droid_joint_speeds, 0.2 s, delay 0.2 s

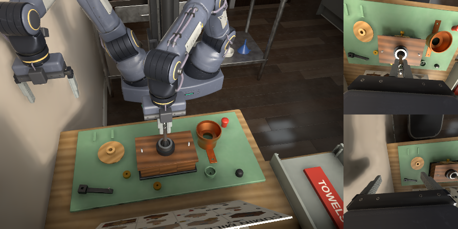R joints 0 8 -15 80 -17 87 -14, 412 -393 276, 0 0 -100, 0 100 0, 110. L joints -47 56 -20 55 0 83 34, 512 -96 187, 0 0 -100, 0 100 0, 11. Torso joints 512. Base. Camera 977 -151 758, -67 11 -74, 17 99 0

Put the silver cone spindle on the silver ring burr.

[0.00, 0.00, 0.00, 0.00, 0.00, 0.00, 0.00, 0.00, 0.01, 0.03, 0.01, 0.08, 0.00, -0.11, 0.01, 1.00, 0.000, 0.000, 0.000, 0.00]
